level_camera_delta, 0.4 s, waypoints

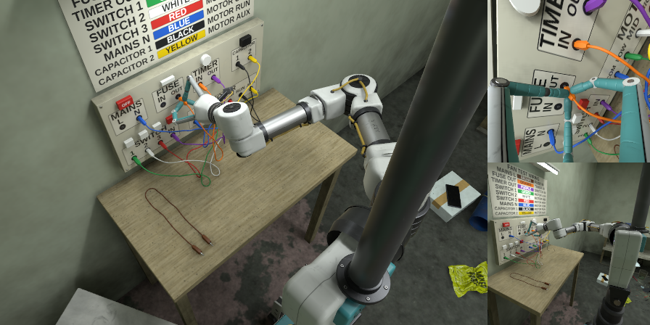R -191 790 842, -61 40 68, 8 89 -45, 6, tips 0 -5 163, 11 3 166, -11 5 166. Base. Camera 1036, 1 80 60, 100 -1 0

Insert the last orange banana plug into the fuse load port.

R493498508500500500494t500502499i487496493m513495493 B500500500
